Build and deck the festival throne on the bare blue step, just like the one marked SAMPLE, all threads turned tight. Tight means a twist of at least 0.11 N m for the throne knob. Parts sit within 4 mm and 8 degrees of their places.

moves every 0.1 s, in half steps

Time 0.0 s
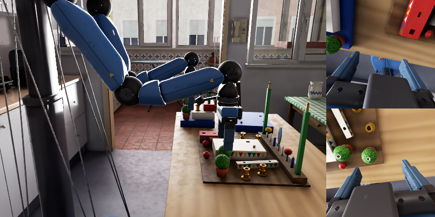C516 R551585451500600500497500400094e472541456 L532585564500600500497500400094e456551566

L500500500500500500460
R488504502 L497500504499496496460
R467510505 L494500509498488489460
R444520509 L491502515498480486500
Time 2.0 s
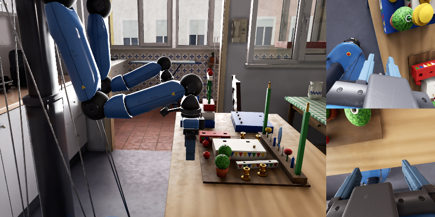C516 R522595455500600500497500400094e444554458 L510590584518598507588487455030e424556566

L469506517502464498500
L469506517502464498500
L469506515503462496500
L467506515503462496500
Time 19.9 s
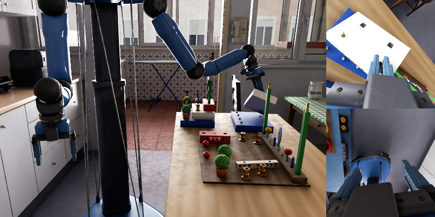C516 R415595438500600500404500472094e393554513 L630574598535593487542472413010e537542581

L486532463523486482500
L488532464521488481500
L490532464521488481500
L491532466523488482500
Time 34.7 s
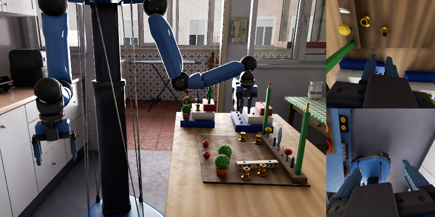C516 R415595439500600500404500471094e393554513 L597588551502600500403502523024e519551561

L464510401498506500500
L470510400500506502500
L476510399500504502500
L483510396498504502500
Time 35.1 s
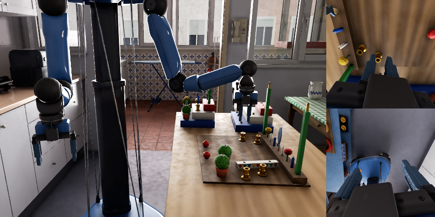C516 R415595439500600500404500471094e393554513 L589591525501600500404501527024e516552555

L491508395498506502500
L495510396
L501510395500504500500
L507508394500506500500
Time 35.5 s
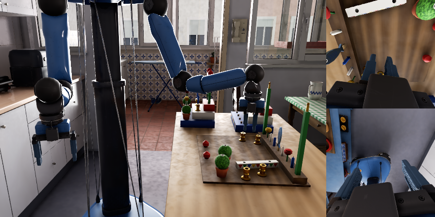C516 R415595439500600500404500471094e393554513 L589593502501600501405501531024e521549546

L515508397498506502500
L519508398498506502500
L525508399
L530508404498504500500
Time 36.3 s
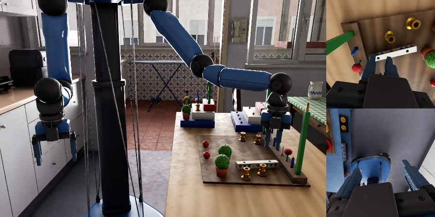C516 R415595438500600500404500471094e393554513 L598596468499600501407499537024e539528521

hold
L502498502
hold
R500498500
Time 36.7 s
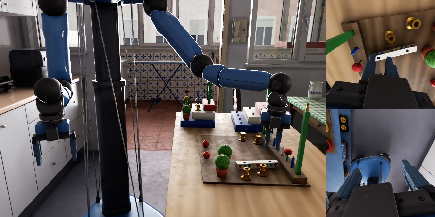C516 R415595439500600500404500471094e393554513 L598596468500600500407500537024e539528521

R500490500e500490500 L500490500e498492502
R500474500e500472500 L500472500e498476502
R500458500e500462500 L500458500e498464502
R500454502e500460498 L500454502e498462502
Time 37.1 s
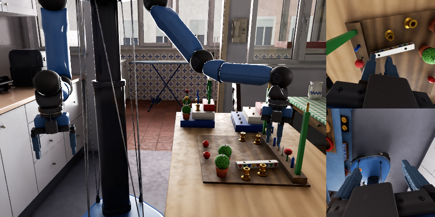C516 R415588438500600500404500472094e393549513 L598589468500600500407500537024e539524521

R500460502e500462500 L500458502e498464502
R500472500e500464502 L500472500e500464502
Re500478502 L500490500e500480500
hold
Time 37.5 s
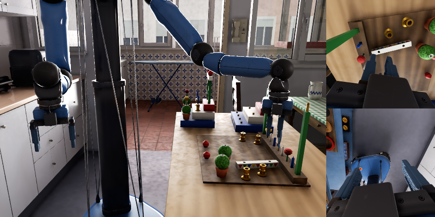C516 R415583439500600500404500471094e393542513 L598584468500600500407500537024e539517521

L500500500
hold
hold
B501499501
B505497510
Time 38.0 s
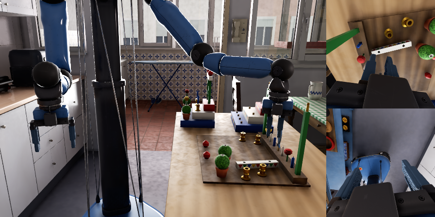C516 R415584439500600500404500471094e393542513 L598585468500600500407500537024e539517521

B511494524
B518490539
L501502496500500500500 B524487549
R501502494 B528486556
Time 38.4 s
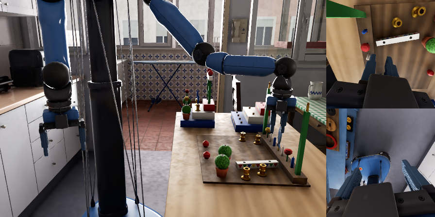C516 R428583430500600500408500461094e398542501 L606584479500600500403500526024e542517525

B529485558
B528486556
B523488548
B517491537
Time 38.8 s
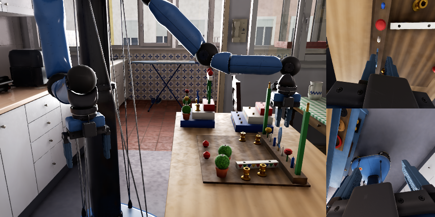C516 R450584416500600500416500446094e408542482 L617585495500600500400500509024e545517531

L499498504 B510495522
hold
hold
hold
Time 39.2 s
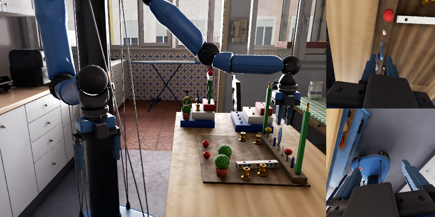C516 R455584415500600500418500443094e411542479 L619585500500600500400500506024e546517532

hold
hold
hold
L501490496
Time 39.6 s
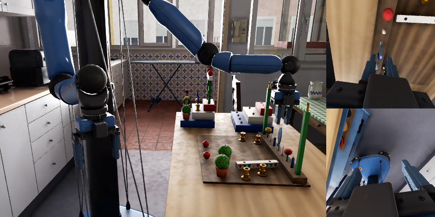C516 R455583415500600500418500443094e410542479 L619584500500600500400500506024e546517532

L499482496
L498496498
L498514502
L500514502
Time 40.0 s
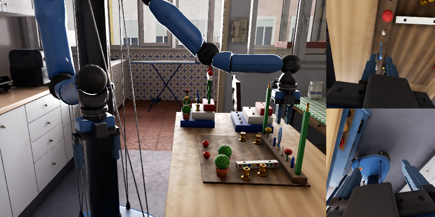C516 R455583415500600500418500443094e410542479 L619584500500600500400500506024e546517532

hold
hold
hold
L498520502500502500500
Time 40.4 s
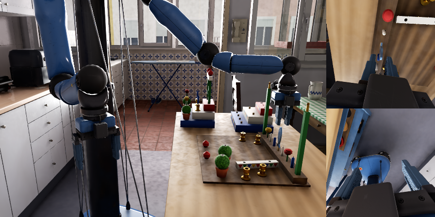C516 R455584415500600500418500443094e410542479 L619585500500600500400500506024e546517532

L497542504
L497536504500502498500
L500520500
hold
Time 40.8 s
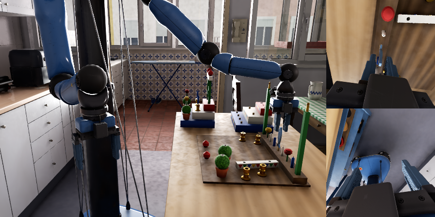C516 R455583415500600500418500443094e410542479 L618592500500600500400500507024e547516532

L500500500
hold
L500500502500500500476
hold
L500498500
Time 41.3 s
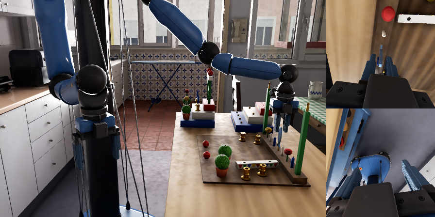C516 R455583415500600500418500443094e410542479 L619593500501600500400501507024e547516532

hold
hold
hold
hold
hold
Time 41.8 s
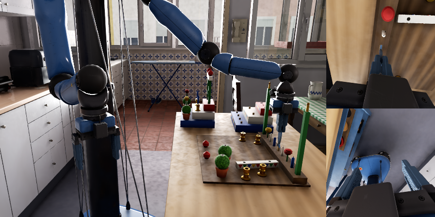C516 R455583415500600500418500443094e410542479 L618592500500600500400500507005e547516532

hold
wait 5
L500476502
L502452502
L503442509
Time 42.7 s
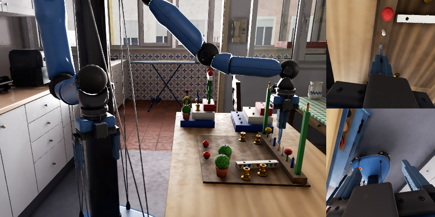C516 R455584415500600500418500443094e410542479 L619587500500600500400500507005e546517532

L507442517
L519444542
L531448568500502502500
L535456585
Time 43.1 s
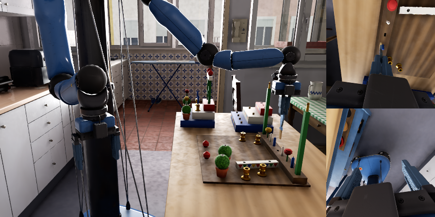C516 R455584415500600500418500443094e410542479 L623575509500600500400500508005e547518536

L534464591500502500500
L533468593
L531470594
L527474596502502500500
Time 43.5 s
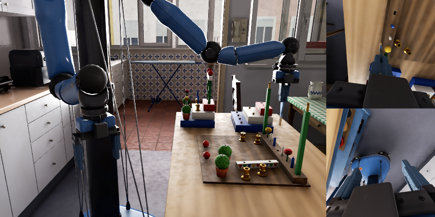C516 R455583415500600500418500443094e410542479 L630567530500600500400500509005e552516546

L525478597
L522480599500502500500
L522478601
L518480602
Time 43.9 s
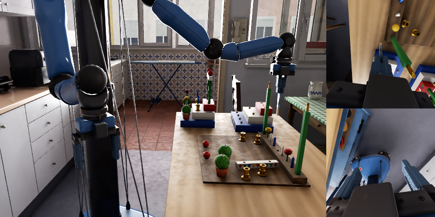C516 R455584415500600500418500443094e410542479 L635563552500600500401500510005e556512556

L514484602502502500500
L512484601
L510486601500502498500
L507486603500502498500
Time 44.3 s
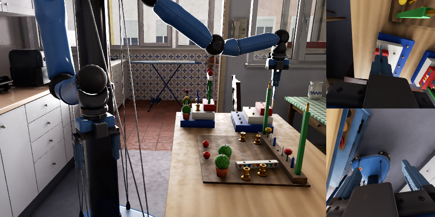C516 R455584415500600500418500443094e410542479 L638559575501600500401500512005e559508566

L504490602
L502494598500502500500
L498502589
L496512560
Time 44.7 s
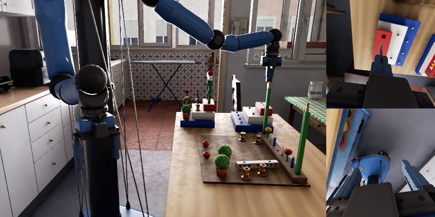C516 R455583415500600500418500443094e410542479 L638558597500600500401500513005e561503577

L499518530
L500512510
L500504502
hold
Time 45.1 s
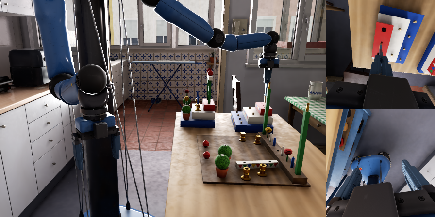C516 R455583415500600500418500443094e410542479 L638561601500600500401500513005e561501579

hold
L496508499
L494516497
L496518497
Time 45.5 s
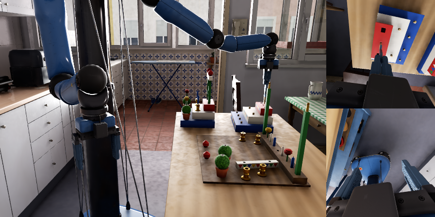C516 R455583415500600500418500443094e410542479 L638563601500600500401500513005e560502579

L500516498
L500510500
hold
hold
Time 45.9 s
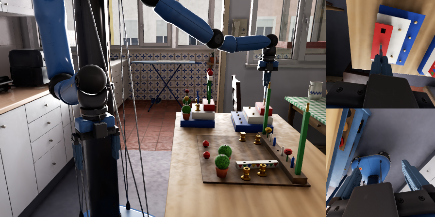C516 R455584415500600500418500443094e410542479 L638564601501600500401501513005e560502579

hold
L500494500
L500484500
L500484500
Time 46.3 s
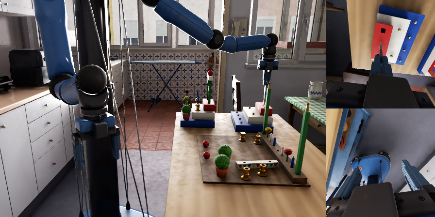C516 R455584415500600500418500443094e410542479 L638563601501600500401500513005e560503579

hold
hold
hold
L500504502500498500500
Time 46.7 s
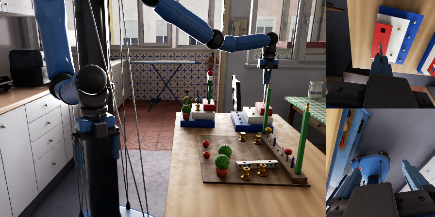C516 R455583415500600500418500443094e410542479 L638562601501600500401501513005e560503579

L500508502
L500514502
L500516500
L500508500
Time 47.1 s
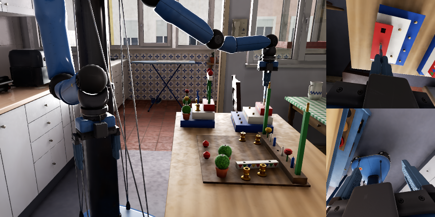C516 R455583415500600500418500443094e410542479 L638565601500600500401500512005e560503579

hold
hold
L500510498502500500500
L500522498
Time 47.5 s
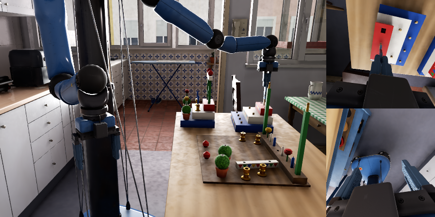C516 R455583415500600500418500443094e410542479 L638566601500600501401500512005e561502579

L500532498504500503500
L502536498
L502530498502500500500
L500520498
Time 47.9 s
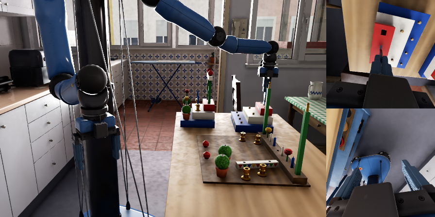C516 R455583415500600500418500443094e410542479 L638573600499600503401499512005e563499579

hold
hold
hold
hold
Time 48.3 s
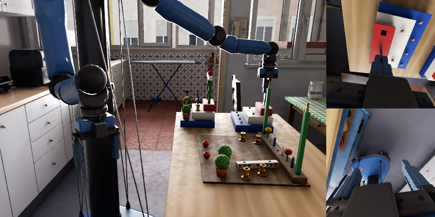C516 R455583415500600500418500443094e410542479 L638574600499600503401499512005e563499579

L500504500500498502515
hold
L498504500500500500500
hold
